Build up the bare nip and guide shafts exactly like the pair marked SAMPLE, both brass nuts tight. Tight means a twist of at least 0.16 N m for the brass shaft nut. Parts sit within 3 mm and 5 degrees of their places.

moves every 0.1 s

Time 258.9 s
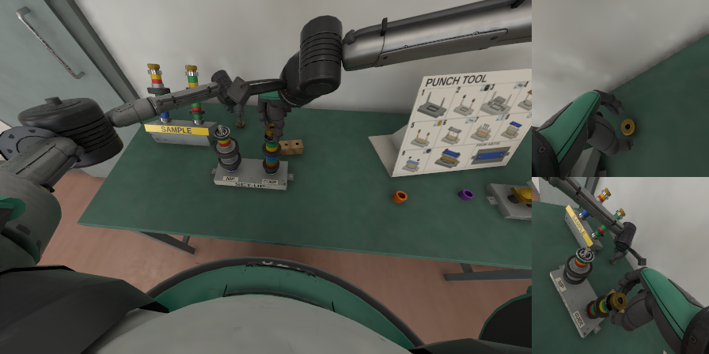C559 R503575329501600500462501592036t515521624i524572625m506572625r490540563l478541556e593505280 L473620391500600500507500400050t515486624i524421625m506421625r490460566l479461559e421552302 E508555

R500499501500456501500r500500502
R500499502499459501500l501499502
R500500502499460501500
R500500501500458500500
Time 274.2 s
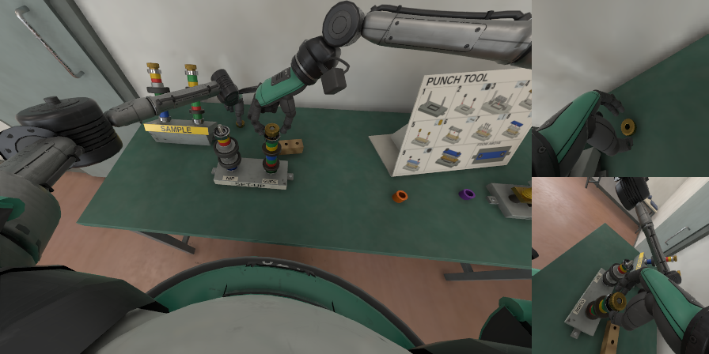C559 R504576329501600500400501501037t514520624i524573625m507572625r490540566l478539559e595522283 L473619391500600500507500400050t515486624i524421625m506421625r490460566l479461559e420552302 E508555

R499500501500447500500e464517521
R499500500500446500500
R499499500500445500500e451504519
R500500500500445500500
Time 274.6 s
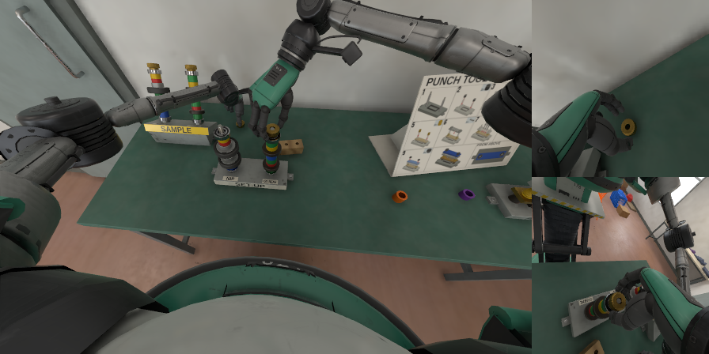C559 R504576329500600500421500438037t514520624i524573625m507572625r490540566l478539559e578528291 L473619391500600500507500400050t515486624i524421625m506421625r490460566l479461559e421552302 E508555

R500500500500456499500
R500500500500476499500
hold
hold
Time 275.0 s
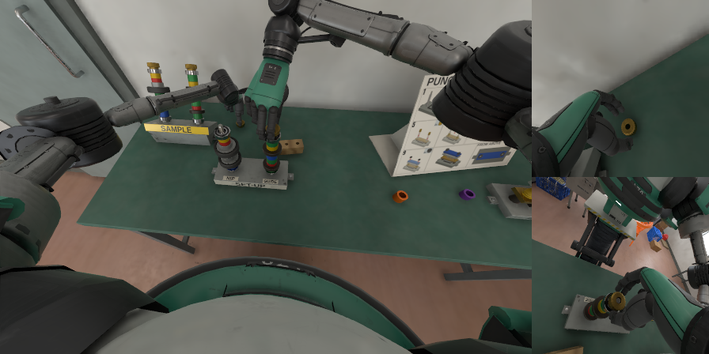C559 R504576329499600499462499408037t514520624i524573625m507572625r490540566l478539559e567528294 L473619391500600500507500400050t515486624i524421625m506421625r490460566l479461559e421552302 E508555

hold
hold
R499499500501503499500t501503500i500498500m500497500
R499499500501506499500t501505500i500495500m500495500e505496499
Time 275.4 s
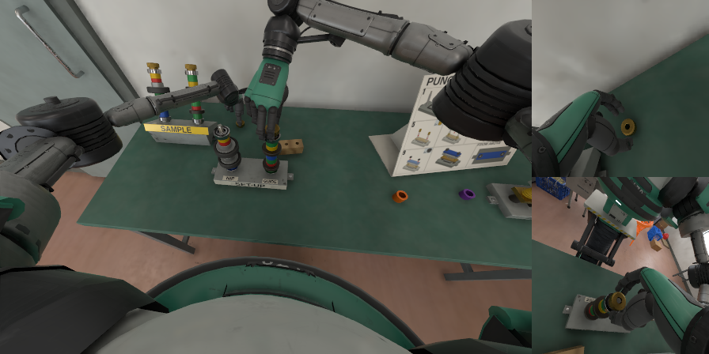C559 R504576329500600500460500408036t515521624i524572625m507572625r490540566l478539559e567528294 L473619391500600500507500400050t515486624i524421625m506421625r490460566l479461559e421552302 E508555

R500499500500511500500t500505500m500495500
R501500499500517500500t500500499i500495500m500494500
R501500499500532500500t501505499i500498500m499497499e532500492
R501500500501546500500t502514497i499496499m499495498r500500498l501500498
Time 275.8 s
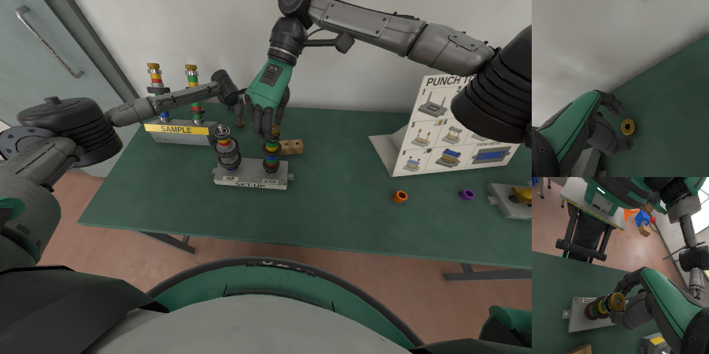C559 R504576329501600500437501422031t514522624i524568626m507567626r490540566l478539559e574528292 L473620391500600500507500400050t515486624i524421625m506421625r490460566l479461559e421552302 E508555

R501500500501553501500t503522495i499493498m499492496r500500497e551495481
R501500500500554501500t503522494i499490497m500491496r500500497l501500497
R500499499500554501500t503522494i499489497m500490496r500500497e539483478
R500499499500553501500i498489497m500489496r500500497l501500498
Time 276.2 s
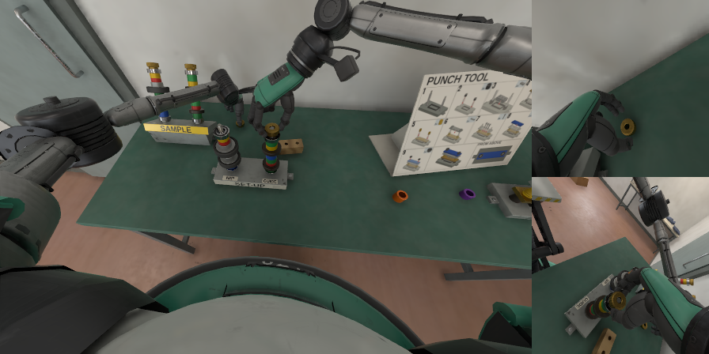C559 R504576329502600500401502488027t514525624i524568625m506567625r490540562l479539556e592523284 L473619391500600500507500400050t515486624i524421625m506421625r490460566l479461559e420552302 E508555

R499500499501549501500r500500497l500500498e520465482
R499500499501544501500r500500497l500500498
R500500499500540500500
R500500499500539500500t504521494r500501497l500501498
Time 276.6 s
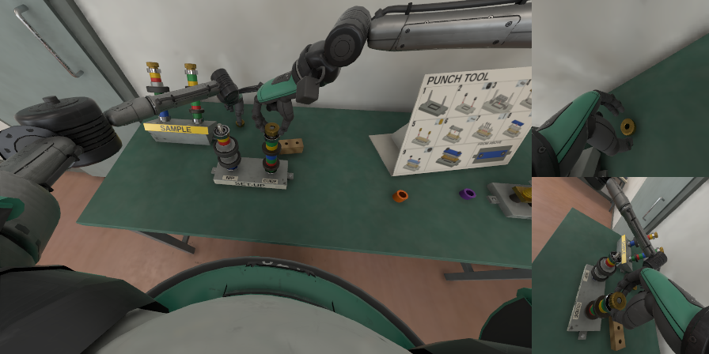C559 R504575329501600500414501551027t514525624i524568625m506567625r490540559l479539554e597509278 L473619391500600500507500400050t515486624i524421625m506421625r490460566l479461559e420552302 E508555

R500500499500539500500e491483500
R500500499501542500500e490497506
R499501499501546500500r499501499l500501499
R499501499501551500500
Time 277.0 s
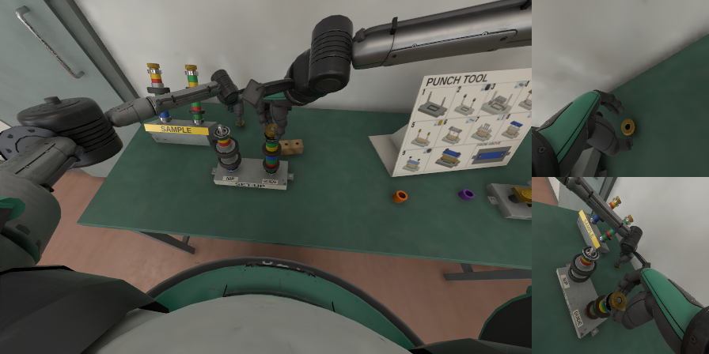C559 R504576329500600500458500591027t514525624i524568625m506567625r490541557l478541552e593505280 L473620391500600500507500400050t515486624i524421625m506421625r490460566l479461559e420552302 E508555

R499500500500553499500e461488517
R499500500500554499500t504521494r500502499l500501499
R500501500501554499500
R500501500501555499500e451503516
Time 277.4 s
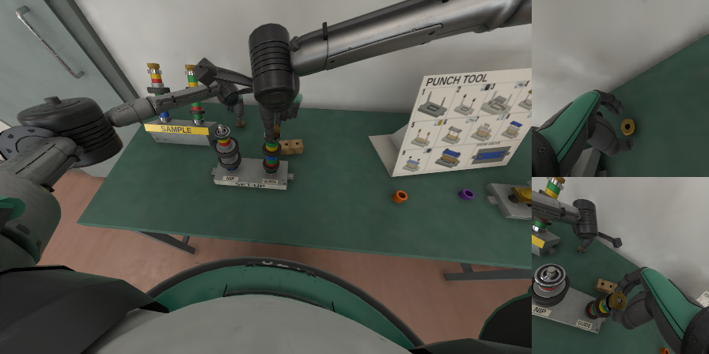C559 R504576329499600500532500595027t514525624i524568625m506567625r490543556l478542551e576503287 L473619391500600500507500400050t515486624i524421625m506421625r490460566l479461559e421552302 E508555

R500500500500555499500e451502512
R499500500500554499500e452504509
R499500500500554499500
R499500501500554499500e470534512
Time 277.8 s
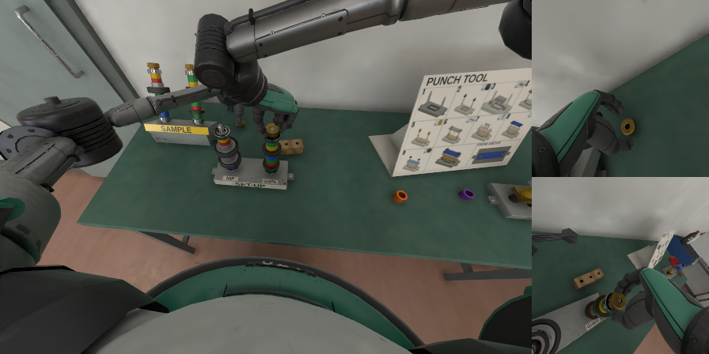C559 R504576329500600501590500544027t514525624i524568625m506567625r490543556l478542551e558505291 L473619391500600500507500400050t515486624i524421625m506421625r490460566l479461559e421552302 E508555

R500500501500554499500
R500500500499550499500e477516503
R500501500499540499500e476491497 Le500499500
R500502499499532499500e469466487
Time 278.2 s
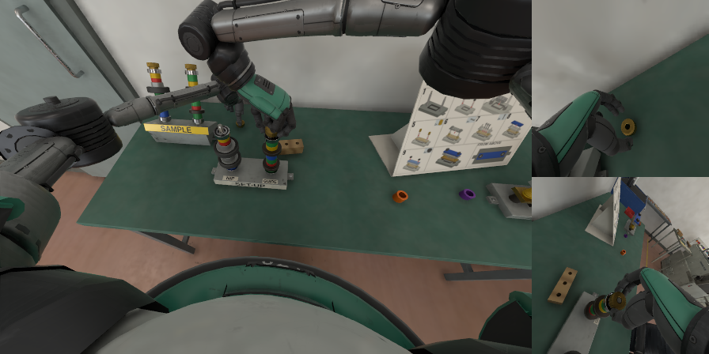C559 R504576329500600500598500483027t514525624i524568625m506567625r490543556l478542551e549512293 L473619391500600500507500400050t515486624i524421625m506421625r490460566l479461559e421552302 E508555

R500501499500529499500e461457479
R500500500501522500500e466468481
R501500501501511500500
hold
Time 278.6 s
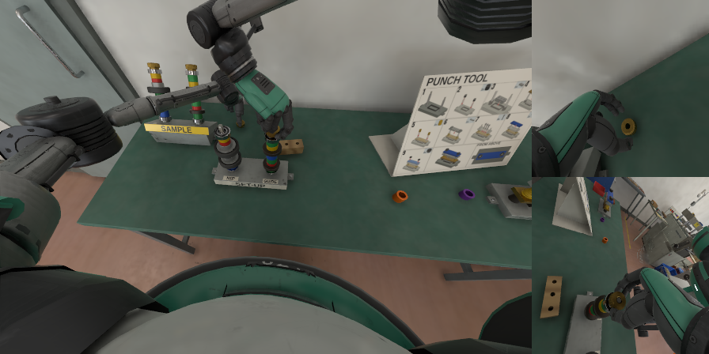C559 R504576329501600501586500449027t515525624i524568625m506567625r490543556l478542551e537499287 L473619391500600500507500400050t515486624i524421625m506421625r490460566l479461559e421552303 E508555

hold
R501500500499492500500t502515496i499492498m500493498e504500501
R501500500499481500500t501504499i500498499m500498499e511502504
R501501500500466500500t500499500i500501500m500501500e522504507
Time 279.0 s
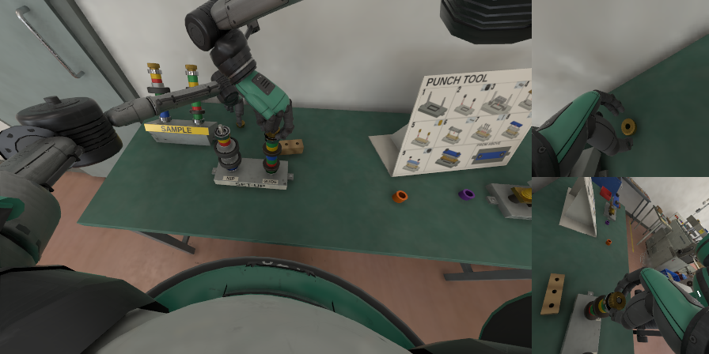C559 R504576329501600500592500460028t516524624i524569625m506567625r490543556l478542551e539500287 L473619391500600500507500400050t515486624i524421625m506421625r490460566l479461559e421552302 E508555

R501501500500454500500t499499500i500501500m500501500e533508509
R501500501500447500500t499499500i500502500m500502500e541513510
R500499501500446500500t499499500i500503500m500503500e540511507
R500498500501446500500t500498500
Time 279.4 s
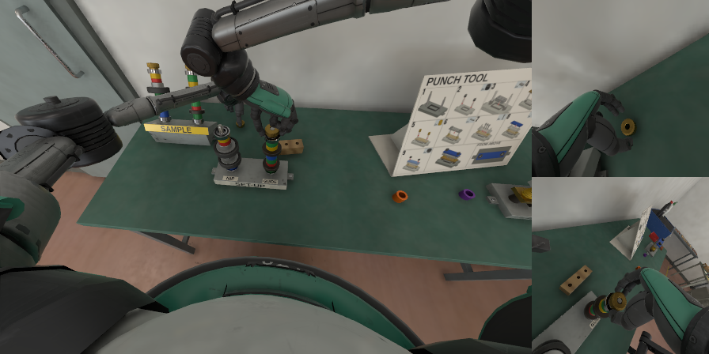C559 R504576329500600500595500530033t515522624i524571625m506569625r490543556l478542551e554504291 L473619391500600500507500400050t515486624i524421625m506421625r490460566l479461559e421552302 E508555

R500499500501446500500
R500499499500446500500
R500500499500447500500m500501500r500499502l500499501
R500500500500447500500t500501500r500498506l501498505e545497487
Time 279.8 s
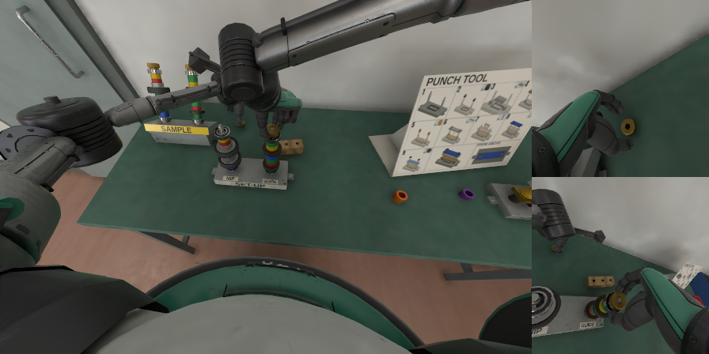C559 R504576329501600500546499589037t516520624i524572625m506571625r490543556l478542551e571501288 L473619391500600500507500400050t515486624i524421625m506421625r490460566l479461559e421552302 E508555

R500500500500446500500m501501500r500499504l500499503
R500499500499446500500r500497504l501499505e546505483
R501500500499447500500m500501500r500498504l501499504
R501499500500451501500e534508484
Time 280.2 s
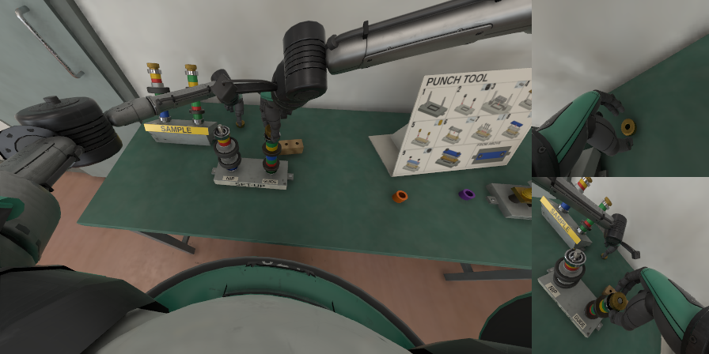C559 R503576329502600500480500598036t516521624i524573625m507572625r490540562l478540556e589502281 L473619391500600500507500400050t515486624i524421625m506421625r490460566l479461559e421551302 E508555

R501500500500455501500l500500502
R500499501499457501500r500501502
R500500502499459501500l500500501
R500500502499460501500
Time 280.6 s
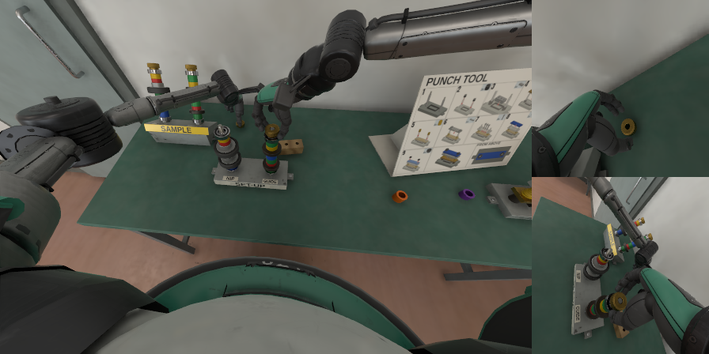C559 R504576328501600501424501565036t516521624i524573625m506573625r490540565l478540559e597508278 L473619391500600500507500400050t515486624i524421625m506421625r490460566l479461559e421552302 E508555

R501500501499459500500
R500500501500456500500
R500500501500453501500
R500500500500449501500
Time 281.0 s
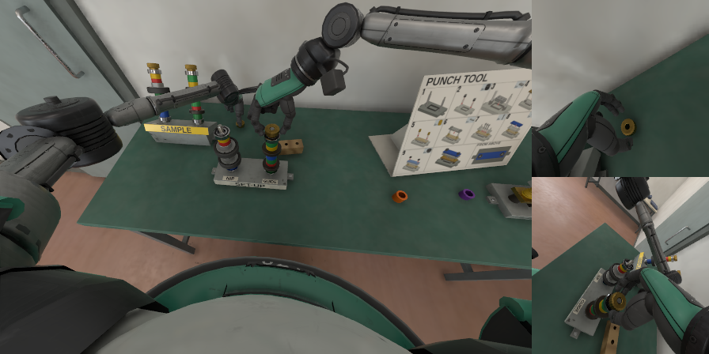C559 R504576329501600500400501510036t516521624i524573625m506573625r490540566l478539559e595522283 L473619391500600500507500400050t515486624i524421625m506421625r490460566l479461559e420552302 E508555

R500500500500447500500e465518521
R499500500500446500500
R499499500500445499500e449503520
R499500500500445499500
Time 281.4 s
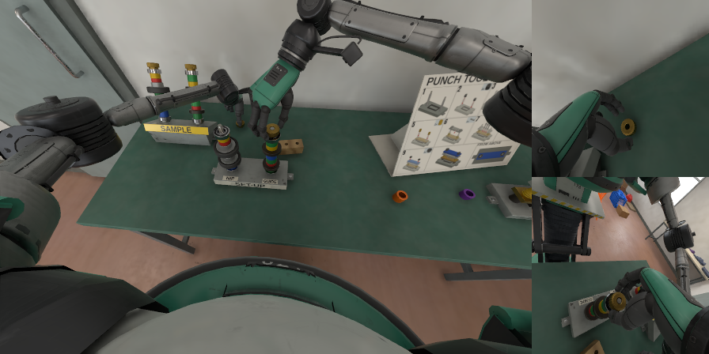C559 R504576329500600500421500438036t516521624i524573625m506573625r490540566l478539559e578528291 L473619391500600500507500400050t515486624i524421625m506421625r490460566l479461559e420551302 E508555

R499499500500456499500
R500500500500476499500
R501500500t499500500
hold
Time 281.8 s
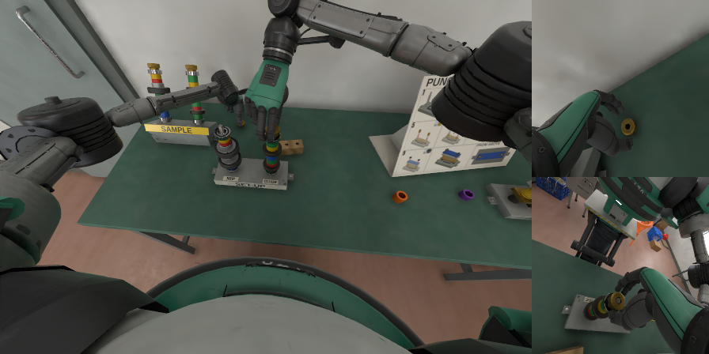C559 R504576329500600500462500408037t515521624i524573625m506573625r490540566l478539559e567528294 L473620391500600500507500400050t515486624i524421625m506421625r490460566l479461559e421552302 E508555

hold
hold
R499500500501503500500t500502500i500498500m500498500
R499500500501506500500t500505500i500496500m500495500
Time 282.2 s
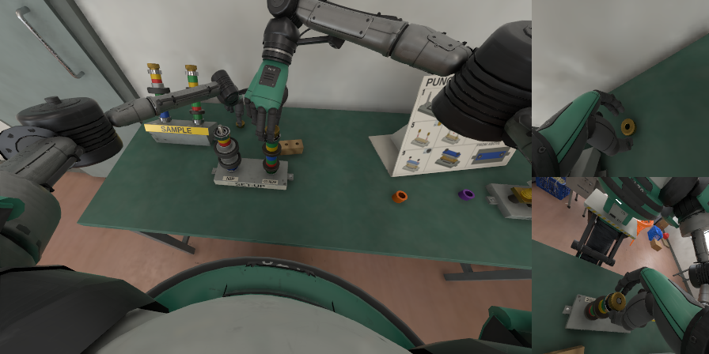C559 R504576329500600500460500408036t515521624i524572625m506573625r490540566l478539559e567528294 L473620391500600500507500400050t515486624i524421625m506421625r490460566l479461559e421552302 E508555

R501499500500511500500i500496500e511497498
R501499500500517500500t500499500i500496500m500495500
R501500500500531500500t501499500i499500500m500495500
R501500500500544500500t502507499i499498500m500498499e543498487
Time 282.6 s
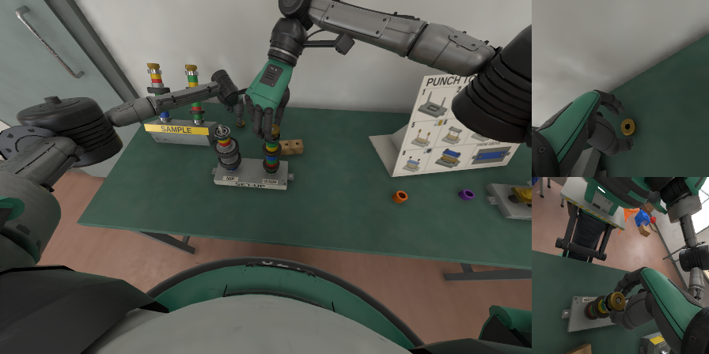C559 R504576329501600500437501422032t514521625i524569625m506568626r490540566l478539559e574528292 L473620391500600500507500400050t515486624i524421625m506421625r490460566l479461559e421552302 E508555

R501500500500550500500t502517496i499494498m500494497r500500498l501500498
R501499500500551501500t502525493i499488497m500490496r500500497
R500499499501552501500t503524493i499488497m500489496r500500497l501500497e540485478
R500499499501551501500i498488497m500488496r500500497
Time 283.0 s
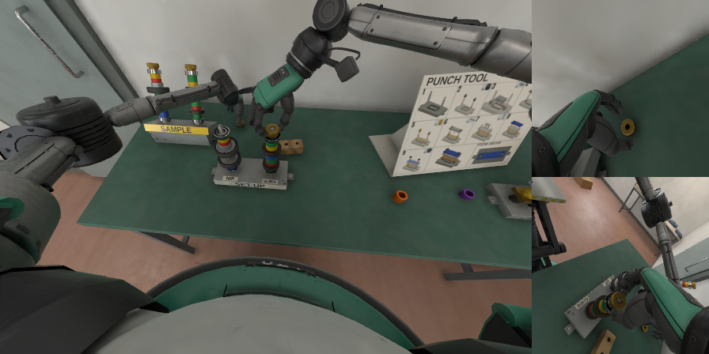C559 R504576329501600500401501484028t513525624i524568625m506567625r490540563l479539557e592524285 L473619391500600500507500400050t515486624i524421625m506421625r490460566l479461559e420552302 E508555

R500499499501548501500t504523493i498488497r500500497l500500498e522472482
R499499499500544501500r500500497l500500498e511463485
R499500499500541500500t505524493r500500497l500500498
R499500499500539500500
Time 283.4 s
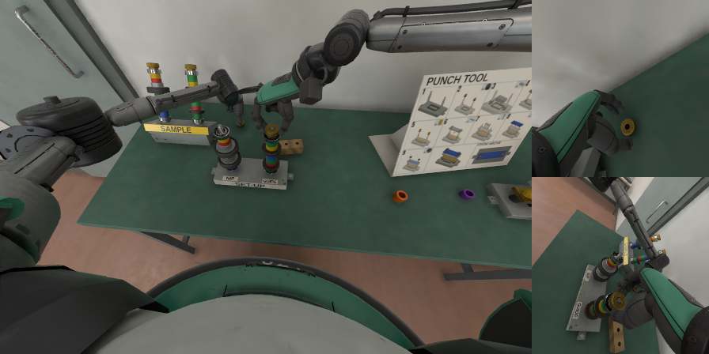C559 R504576329501600500412501547027t513525624i524568625m507567625r490540560l479540554e597510278 L473619391500600500507500400050t515486624i524421625m506421625r490460566l479461559e420552302 E508555

R499500498501539500500r500501497l500501498e493480498
R500500498501542500500e491495504
R499500499500546500500
R499500499500541500500t506524493m499488495r499501499l500501498
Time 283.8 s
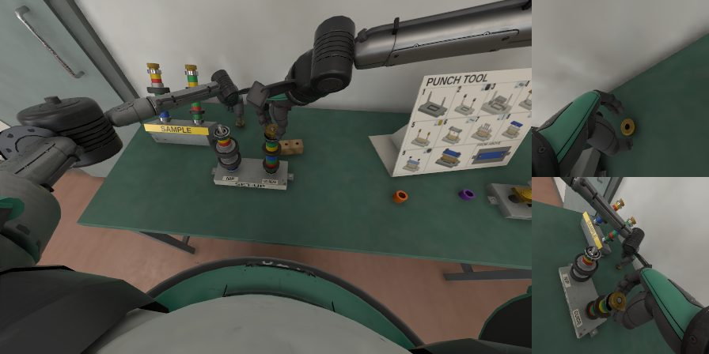C559 R504576329500600500454500589027t513525624i524568625m507567625r490541557l478541552e593505279 L473620391500600500507500400050t515486624i524421625m506421625r490460566l479461559e420552302 E508555

R499500499501531499500
R499500499501525499500
R499500499501523499500t506524493r500502499
R499500499500523499500e479494508
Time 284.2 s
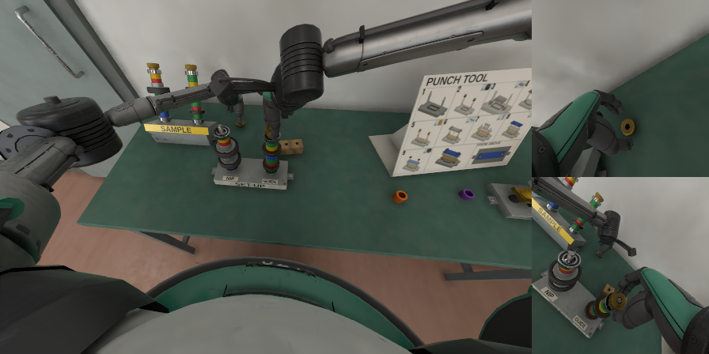C559 R504576329500600500488500599027t514525624i524568625m506567625r490542556l478541551e586504283 L473619391500600500507500400050t515486624i524421625m506421625r490460566l479461559e421552302 E508555

R499500500500523500500
R498500500500523500500
R498500500500522499500
R498500500500522499500
